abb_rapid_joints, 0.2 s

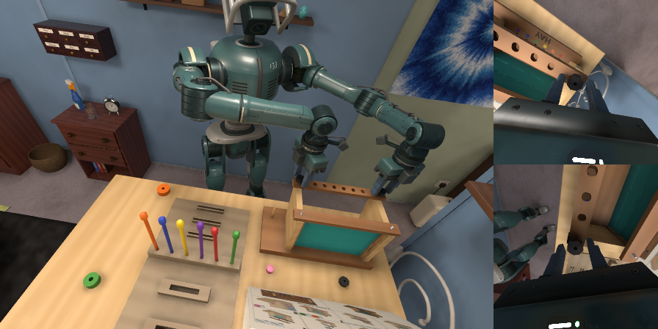R joints 103 8 -99 78 -75 85 -17, 478 23 223, -1 2 -100, 100 -7 -1, 41. L joints 84 29 -67 60 75 -104 18, 597 244 221, 0 0 -100, 17 99 0, 41. Torso joints 505. Base. Camera 845 -351 719, -65 32 -69, 36 93 9
T_ROB_R: MoveAbsJ [103.3,8.1,-99.1,78.3,-74.9,84.9,-17.5], vmax, fine, tool0;
T_ROB_R: g_MoveTo 41.0;
T_ROB_L: MoveAbsJ [84.2,28.9,-67.4,59.7,75.0,-104.5,18.2], vmax, fine, tool0;
T_ROB_L: g_MoveTo 41.0;
Set_torso [504.8];
Set_base [0.0,0.0,0.0];

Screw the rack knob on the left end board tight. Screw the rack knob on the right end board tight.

T_ROB_R: MoveAbsJ [101.8,8.4,-97.0,78.6,-76.7,86.3,-44.4], vmax, fine, tool0;
T_ROB_L: MoveAbsJ [83.6,28.9,-66.2,60.3,73.8,-104.8,45.8], vmax, fine, tool0;
